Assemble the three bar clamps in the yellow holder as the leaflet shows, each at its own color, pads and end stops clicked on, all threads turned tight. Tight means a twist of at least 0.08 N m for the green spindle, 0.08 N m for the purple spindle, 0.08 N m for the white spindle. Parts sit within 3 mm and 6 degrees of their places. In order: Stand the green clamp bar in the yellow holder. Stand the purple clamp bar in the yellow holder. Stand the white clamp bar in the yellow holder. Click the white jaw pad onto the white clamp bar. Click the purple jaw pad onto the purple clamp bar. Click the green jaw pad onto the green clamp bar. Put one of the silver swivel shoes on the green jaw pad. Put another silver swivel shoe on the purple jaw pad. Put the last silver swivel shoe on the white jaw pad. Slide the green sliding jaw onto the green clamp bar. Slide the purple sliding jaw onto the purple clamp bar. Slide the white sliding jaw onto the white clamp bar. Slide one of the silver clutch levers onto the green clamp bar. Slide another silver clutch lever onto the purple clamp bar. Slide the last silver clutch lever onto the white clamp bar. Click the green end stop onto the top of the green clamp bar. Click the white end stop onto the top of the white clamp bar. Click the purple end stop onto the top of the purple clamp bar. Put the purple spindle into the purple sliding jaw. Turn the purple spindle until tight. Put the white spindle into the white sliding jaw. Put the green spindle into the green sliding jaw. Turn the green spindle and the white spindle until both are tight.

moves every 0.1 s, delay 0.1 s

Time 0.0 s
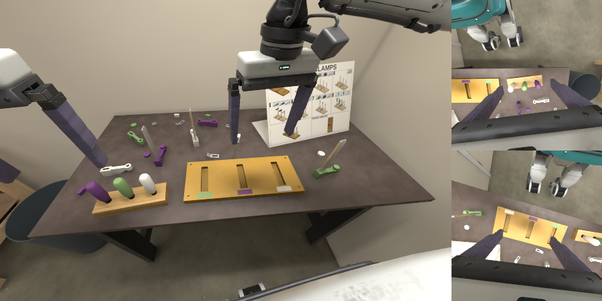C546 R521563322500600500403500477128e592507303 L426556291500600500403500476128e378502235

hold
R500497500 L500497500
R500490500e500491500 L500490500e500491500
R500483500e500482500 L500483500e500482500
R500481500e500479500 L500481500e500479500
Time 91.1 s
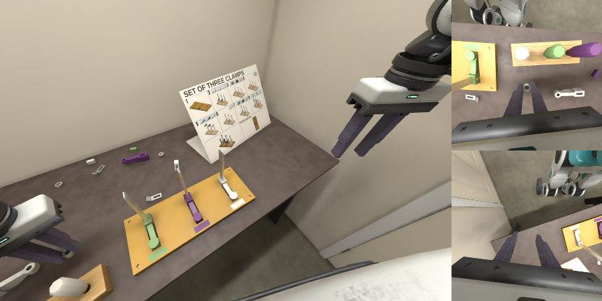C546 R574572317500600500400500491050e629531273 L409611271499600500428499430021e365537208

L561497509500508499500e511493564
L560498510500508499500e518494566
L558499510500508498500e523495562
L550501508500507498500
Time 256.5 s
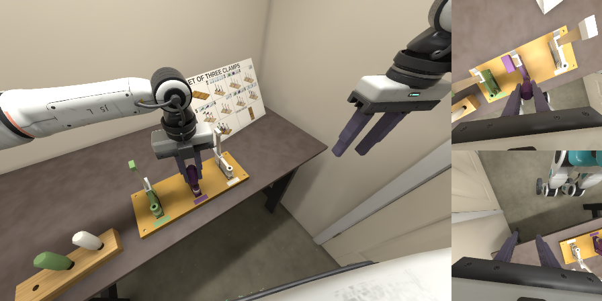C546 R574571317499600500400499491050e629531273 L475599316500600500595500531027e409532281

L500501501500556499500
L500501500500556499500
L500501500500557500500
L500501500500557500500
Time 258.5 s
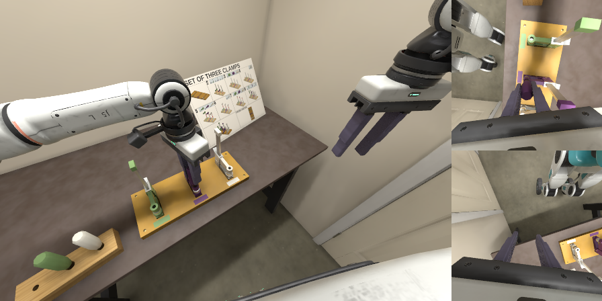C546 R574571317499600500400499491050e629531273 L475600316500600500426500567027e409536281

hold
hold
hold
L500500500500484500500
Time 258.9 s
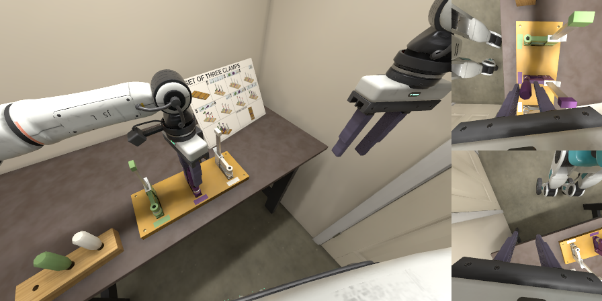C546 R574571317500600500400500491050e629531273 L475600316500600500432500573039e409536281

L500500500501467500500e500497500
L500500500501455500500
L500499500500448500500
L500500500500446500500
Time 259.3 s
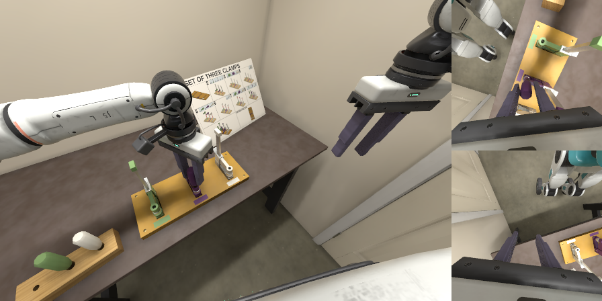C546 R574571317499600500400499491050e629531273 L475600316500600501412500547039e409536281

L500500500500446500500
L500500499500445499500
L501500499500445499500e498497499
L501500500500445500500
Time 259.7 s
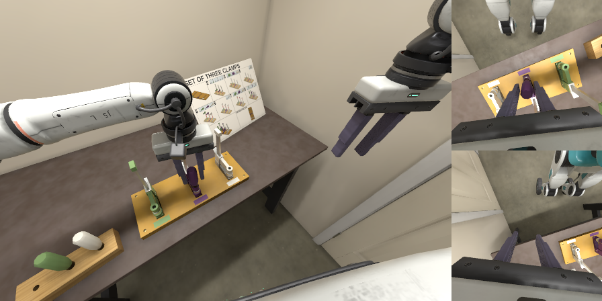C546 R574572317499600500400499491050e629531273 L475600316500600500410500456039e409536281

L500500500500445500500
L500500500500445500500
L500500500500445500500
L500500500500446500500
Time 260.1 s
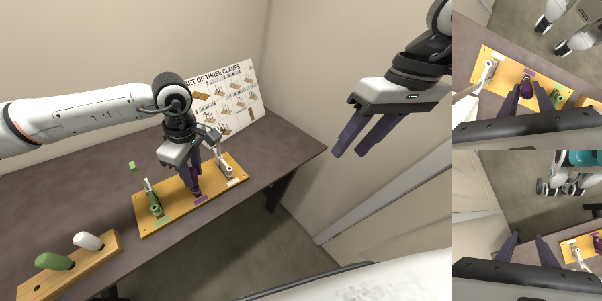C546 R574572317500600500400500491050e630531273 L475601316500600500473500404039e409535281

L500500500500446499500
L500500500500445499500
L500500500500445500500e501494500
L500500500500445500500
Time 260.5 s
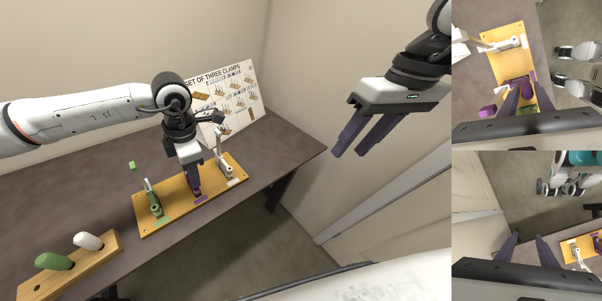C546 R574572317500600500400500491050e630531273 L475601316500600500554500416039e409536281

L501499500500445500500
L500500500500445500500
L500501500500445500500
L500500500500445500500
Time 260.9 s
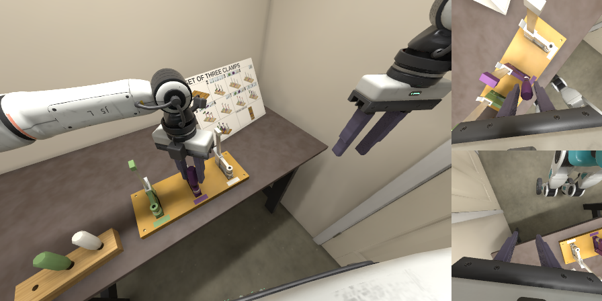C546 R574571317499600500400499492050e629530273 L475600316500600500599500485039e409533281

L500500500500445500500
L500500500500445500500
L500500500500446500500
L500500501500446500500
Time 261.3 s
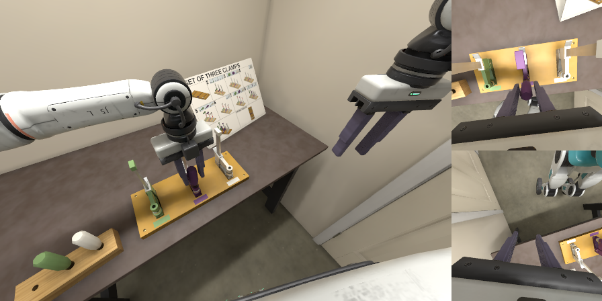C546 R574571317500600500400500491050e629530273 L475600316500600500577500564039e409532280

L500500501500447500500
L500500500500458500500
L500500500500471500496
L500500500500485500500
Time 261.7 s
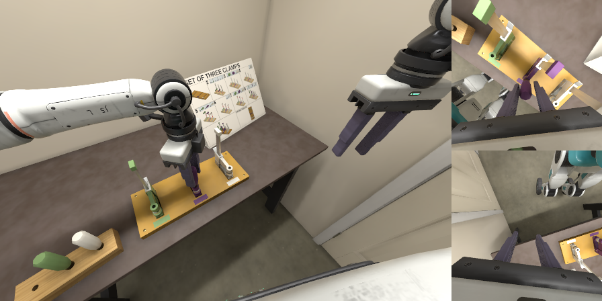C546 R574571317500600500400500491050e629530273 L475600316500600500518500598039e409531280

hold
hold
L500500500500500500496
hold
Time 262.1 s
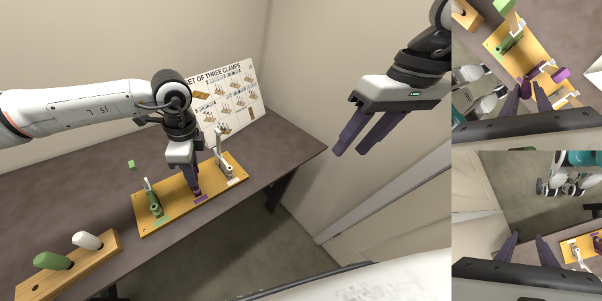C546 R574571317500600500400499491050e629530273 L475600316500600500498500600035e409531280

L500500500500500500496
hold
L499500501500500500496
hold
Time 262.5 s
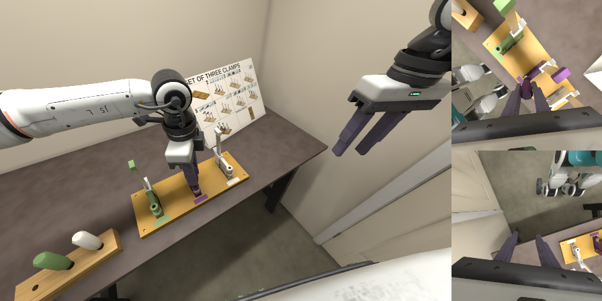C546 R574571317499600500400499491050e629530273 L475600316500600500498500600028e409531280

L500500500500500500496
hold
hold
L500500500500516500500
L500501500500533500500
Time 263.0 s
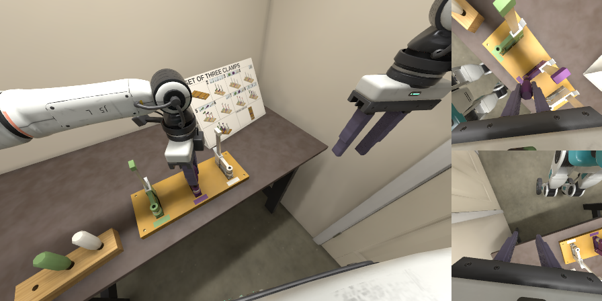C546 R574571317499600500400499491050e629530273 L475600316500600500502500600028e409531280

L500501500500544500505
L500501500500550501500
L500501501500553500500
L499500501500554500500
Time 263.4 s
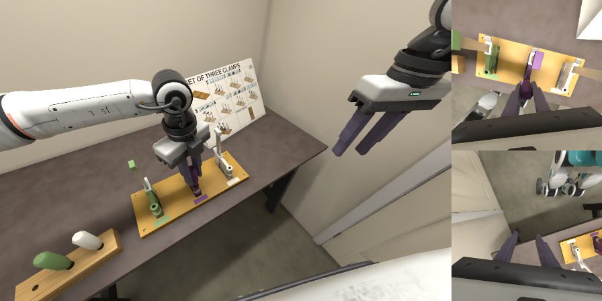C546 R574571317499600500400499491050e629530273 L475600316500600500566500575028e409532281

L499500500500553500500
L499501501501553500500
L500501501501554500500
L500501501500554500500
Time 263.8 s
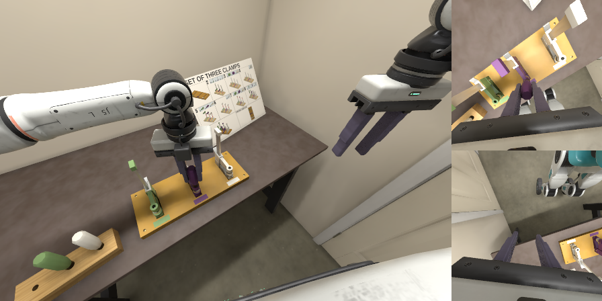C546 R574571317499600500400499491050e629530273 L475600316500600500599500513028e409533281

L500501501500554500500
L500501501500554499500
L500501501500554499500
L500501500500554499500
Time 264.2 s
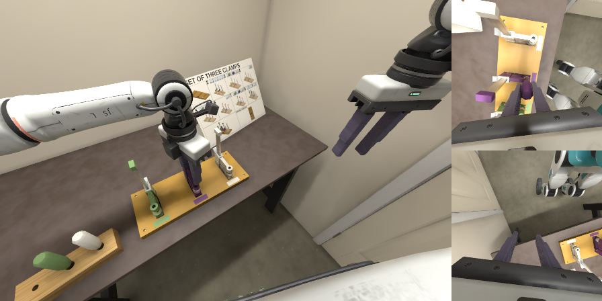C546 R574571317499600500400499491050e629531273 L475600316499600500569500428028e409534281

L500501500500554500500e498499499
L500501500500554500500
L500501500499554500500
L501501500499554500500
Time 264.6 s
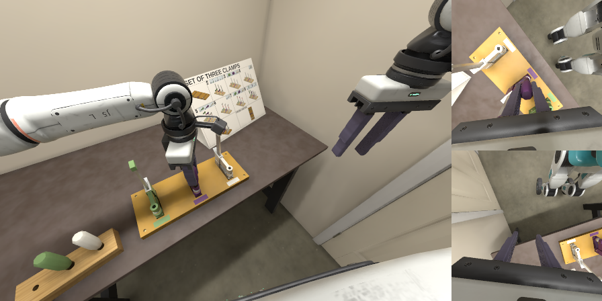C546 R574571317499600500400499491050e629531273 L475600317499600501494501400028e409534281

L501501500499553499500
L501501500499552499500
L500500501500542500500
L500500501501529500500
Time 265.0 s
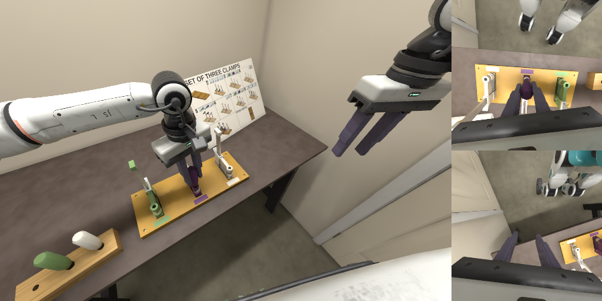C546 R574571317500600500400500491050e629531273 L475601316500600499430500428028e409536281

L501500502501515500500
L501500502
hold
L500500501502501499500
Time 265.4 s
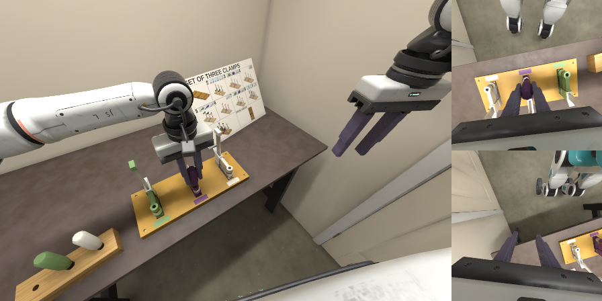C546 R574571317500600500400500492050e629531273 L475601316499600499414499449028e409536281

hold
hold
L501500502
hold
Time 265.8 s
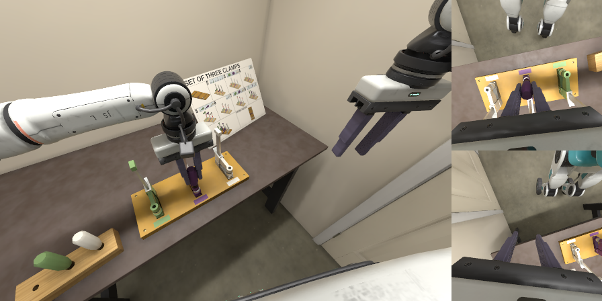C546 R574571317500600500400500491050e629531273 L475601316500600500414500450028e409536281

L501500502501500500510
L501500501501500500503
hold
hold
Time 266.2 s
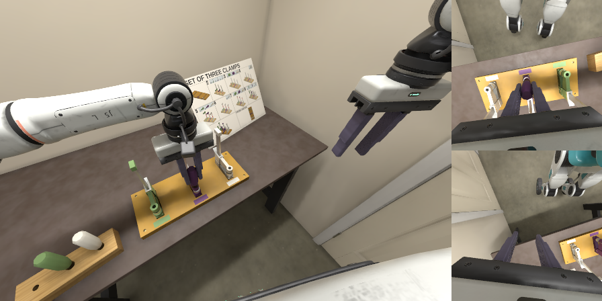C546 R574571317500600500400500491050e629531273 L475601316499600500414499450037e409536281

L499500501500500500507
hold
L500500500
hold
